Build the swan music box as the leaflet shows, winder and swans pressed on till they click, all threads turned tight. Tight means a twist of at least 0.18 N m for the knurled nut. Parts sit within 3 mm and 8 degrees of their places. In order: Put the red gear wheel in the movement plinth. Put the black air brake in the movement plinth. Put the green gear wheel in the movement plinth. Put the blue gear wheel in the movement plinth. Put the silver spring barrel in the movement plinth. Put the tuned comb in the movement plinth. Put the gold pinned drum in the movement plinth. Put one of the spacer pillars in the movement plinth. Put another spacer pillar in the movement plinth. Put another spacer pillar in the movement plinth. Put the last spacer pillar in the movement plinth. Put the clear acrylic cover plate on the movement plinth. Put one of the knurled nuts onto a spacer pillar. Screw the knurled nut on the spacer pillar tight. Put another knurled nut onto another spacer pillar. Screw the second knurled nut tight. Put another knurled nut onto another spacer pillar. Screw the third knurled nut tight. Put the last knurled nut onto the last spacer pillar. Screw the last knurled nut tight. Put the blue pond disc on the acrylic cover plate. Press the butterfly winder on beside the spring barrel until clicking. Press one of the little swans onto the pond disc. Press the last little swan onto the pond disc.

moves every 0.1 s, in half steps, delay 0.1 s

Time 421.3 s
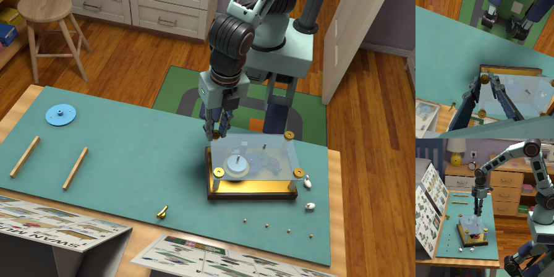C551 R520660384500600500596500526024e562538441

R500500500502610500511
R500500500502566500500
R500500500500510500500
R498500500500448500500
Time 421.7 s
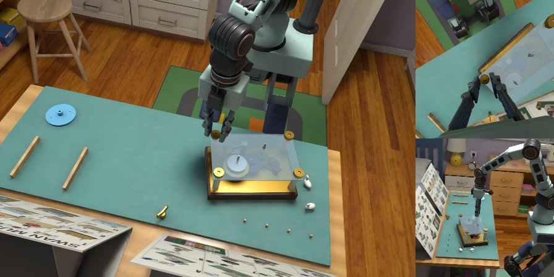C551 R520660384500600500590500456034e567539438

R500500502500402500500
R500500502500386500500
R500500502500382500500
R500500500500380500500
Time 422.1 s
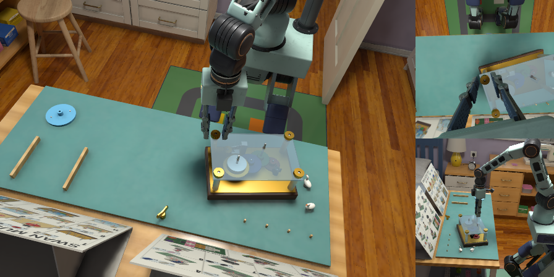C551 R520660384500600500600500502036e563538441

R500500500500382500500
R500498500500384498500
R500500500500382498500
R498500500500384500500
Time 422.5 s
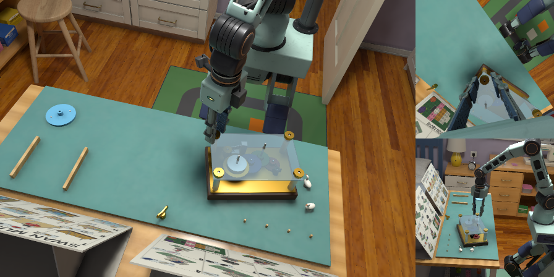C551 R520659384500600501551499586036e557537443

R500500500500380500500
R500500500500380500500
R498500499500384500500
R500500500500382498500
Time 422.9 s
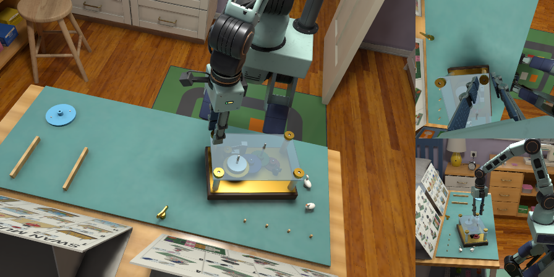C551 R520660384500600501476499597036e553536445

R500500500500382498500
R500500500500382500500
R500500498500382500500
R500500498500384500500
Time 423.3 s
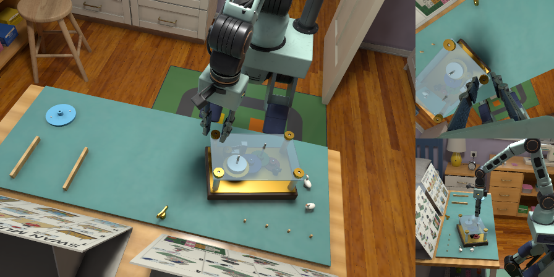C551 R519660384500600501405500531036e549536447

R500500500500392500464
R500500500500436500500
R500500500500492500500
R500500500500548500500
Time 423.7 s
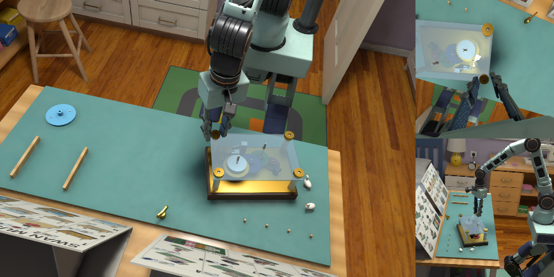C551 R519660384500600500407500463033e546536448

R498500499500590500500
R498500499500610500500
R498500499500614500500
R496500499500612500500
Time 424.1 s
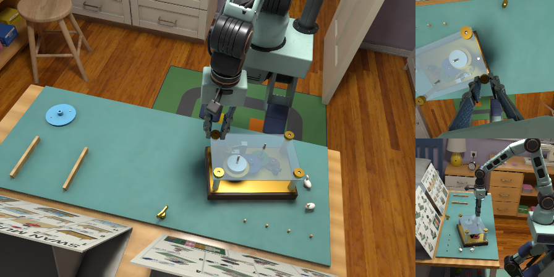C551 R520660384500600501401500514024e548536447

R496500501500612500500
R496500501500612502500
R496500501500612502500
R496500501500612502500e524502490
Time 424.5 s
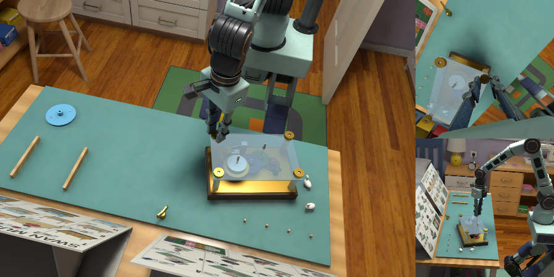C551 R520660384501600500444500583024e552536446

R496500501500610502500
R497500503500586502500
R499500502500556500500
R500500502500528500500
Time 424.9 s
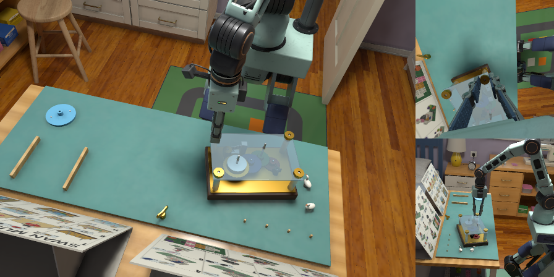C551 R520660384500600500514500599025e556536444

hold
hold
hold
hold
R500500502502528500500
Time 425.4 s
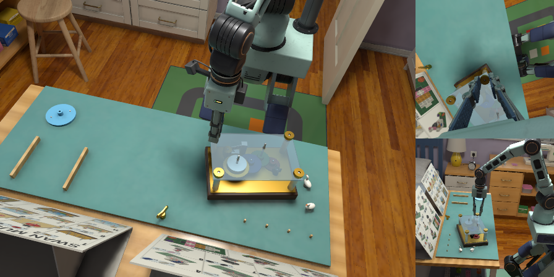C551 R520660384500600500526500596024e556536444

R500500502502558500500
R500500502500570500500
R500500502500568500500
R500500502500544500500
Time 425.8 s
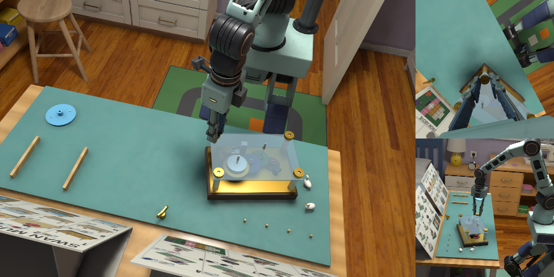C551 R520660384500600500550500586025e558537443

hold
hold
hold
hold
R500500500500500500512
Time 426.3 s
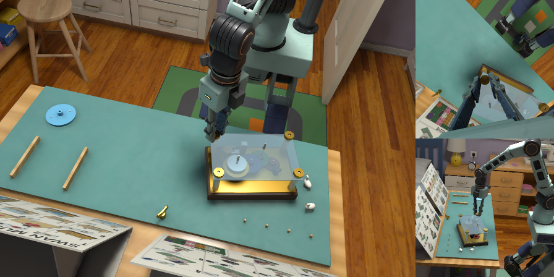C551 R520660384500600500571500571024e559537443

hold
hold
hold
R498488500
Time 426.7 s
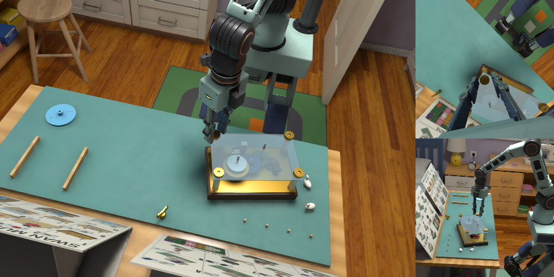C551 R520660384500600500571500571036e559537443

R496468501500498500500
R477462506500492500492
R446472513500482500500
R418490519502474500500
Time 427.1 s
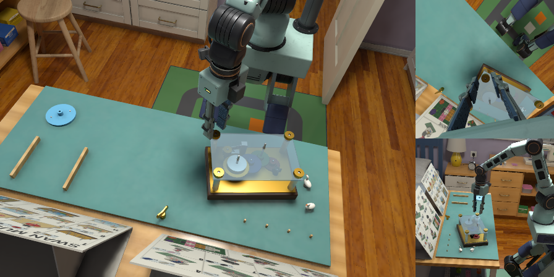C551 R518654385500600500569500573035e558535446

R403508523502468500500
R399518526500466500500
R395520527498464500500
R397518527498466500500
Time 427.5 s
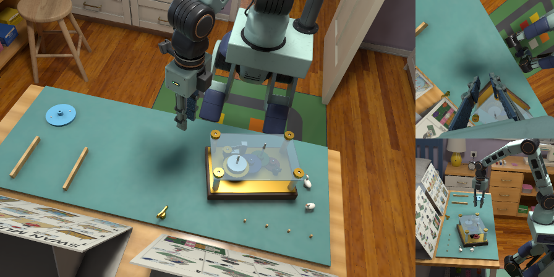C551 R498655390501600501551499586028e550538442

R397520525500466502500
R399520524500464502500
R397520527500464502500
R399518526498466500500
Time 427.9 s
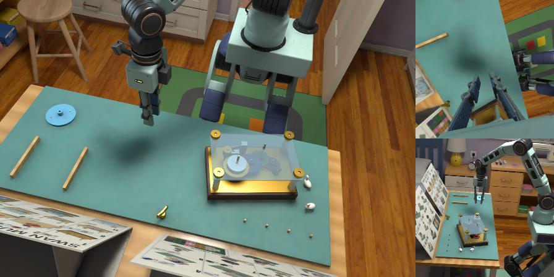C551 R475659396501600501526499597028e537543437

R395520527498466500500
R395520527499466502500
R399518526500466502500
R397518525500464502500
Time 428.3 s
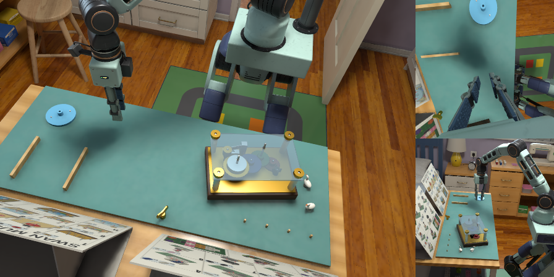C551 R452664402501600500500500600028e521551435

R397520525499464502500
R395520527499466502500
R397520527499466502500
R403520523498468500500
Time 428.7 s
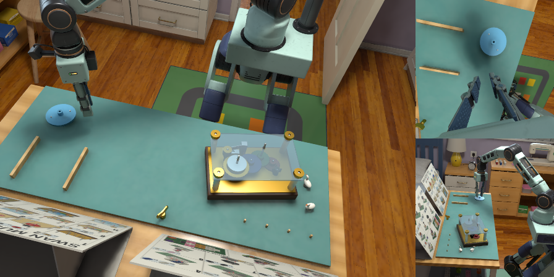C551 R430668408501600501473499596028e505563437

R412516521498470500500
R428512519500476502500
R455510511500484502500
R476504504499492502500
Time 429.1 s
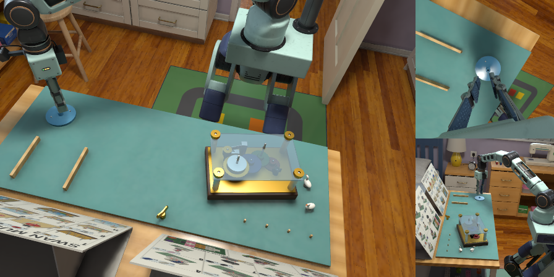C551 R412671413501600501454500589028e490578441

R486502503499496502500
hold
hold
hold
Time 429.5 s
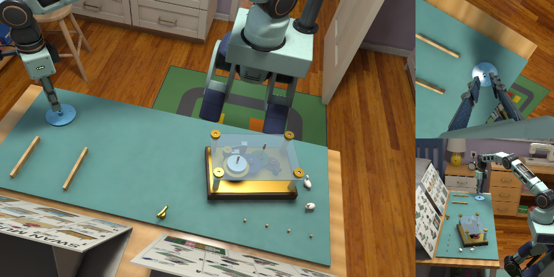C551 R407672414501600500448500586028e488581442

hold
hold
hold
R502514500500502500500
R506528501
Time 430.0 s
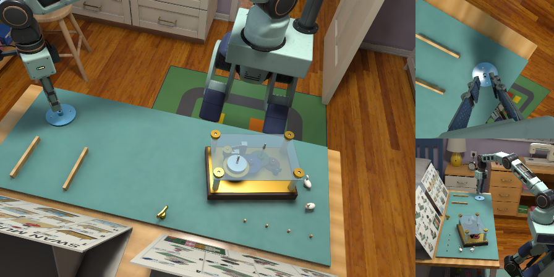C551 R407672414500600500449500586028e488581442

R507536502
R502532501
R500526502
R500520500
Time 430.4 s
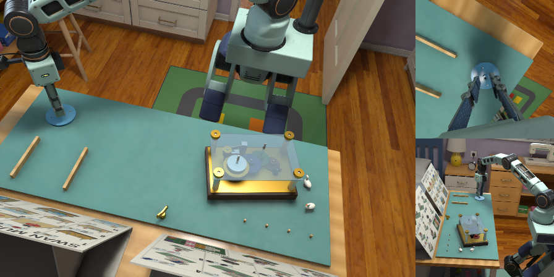C551 R408679414500600500449500586028e488582441

R500512500
R500506500
hold
R500500500500502500472
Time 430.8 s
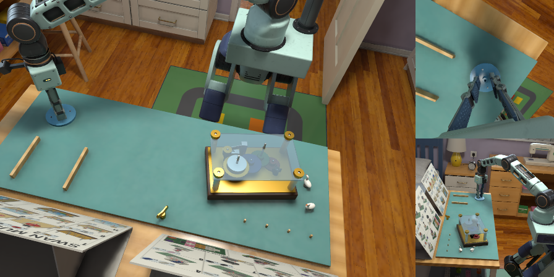C551 R408682414500600500449500586028e487584441

hold
hold
hold
hold
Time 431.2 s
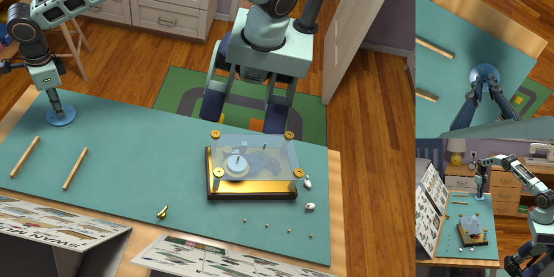C551 R408682414500600500450500587014e487584441

hold
hold
hold
R508480498
R519462495
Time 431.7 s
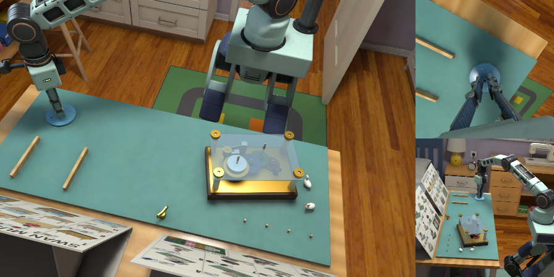C551 R409681414500600500450500587014e487584441

R549456488500504502500
R580464481500508500500
R599468474500510500500
R603472473501510498500
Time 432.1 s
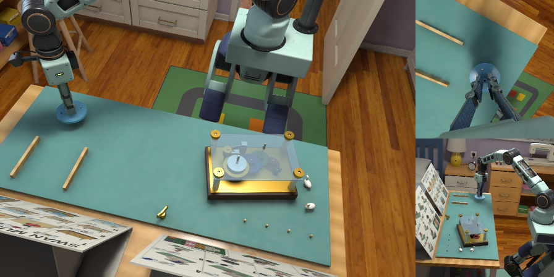C551 R421673411499600500453500588014e496571440

R605474473501510498500
R603476475501510498500
R605476475500510498500
R605476475501510498500
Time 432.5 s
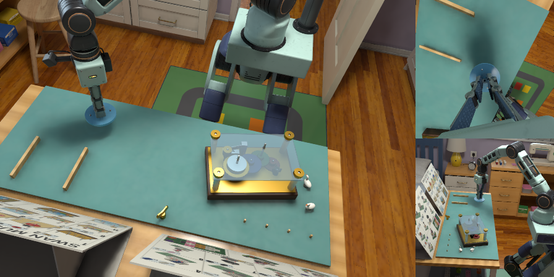C551 R444667405499600500460500592014e512556438

R603474475501510498500
R605474473501510498500
R605474473500510498500
R603476473500510498500
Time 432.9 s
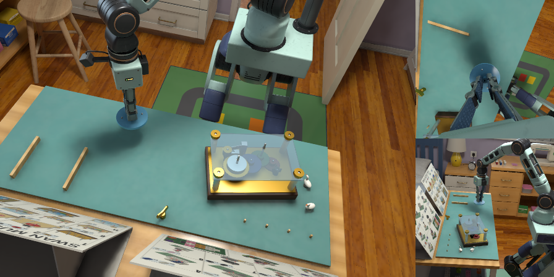C551 R467662399499600500468500595014e527545440

R603476473501510498500
R603476473501510498500
R603476475500510500500
R605476475500510500500
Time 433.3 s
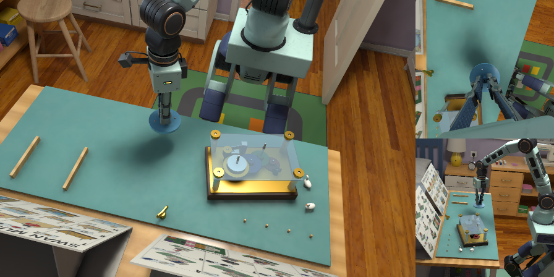C551 R486657394500600500474500597014e540539444

R605476475501510498500
R603476473501510498500
R603476473500510498500
R605476475500508498500
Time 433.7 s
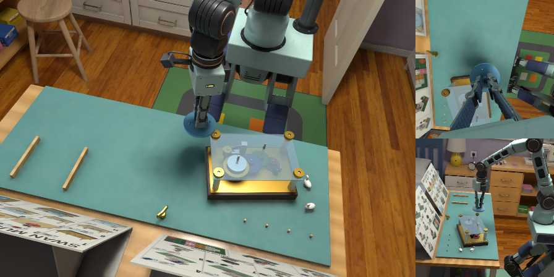C551 R512651387499600500483500599014e551534449

R603476475500508498500
R605476473500510498500
R603478473500510498500
R597486477502510500500
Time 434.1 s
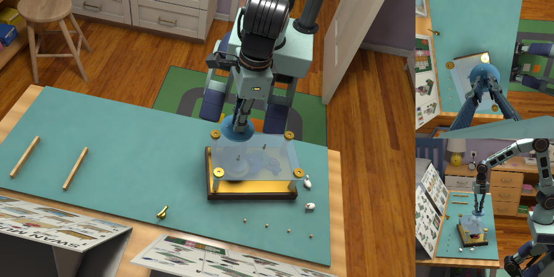C551 R535646381499600500490500599014e557532454

R581508479500508500500
R562528483500506498500
R535534492
R514530497
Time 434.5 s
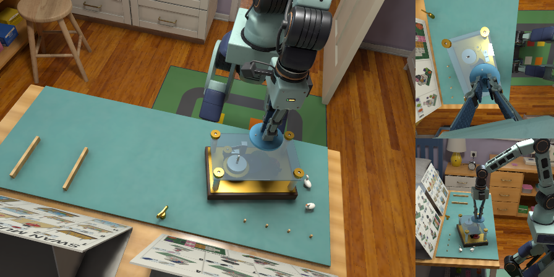C551 R551649377499600501495499600014e562533452

R502518500
R498508500
R498502500
hold
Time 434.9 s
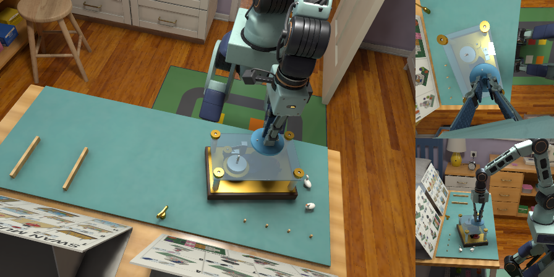C551 R551652377500600500495500600014e562534450

hold
R500500500
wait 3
R498502500500502500500
R499506502
R499508502
R498508500
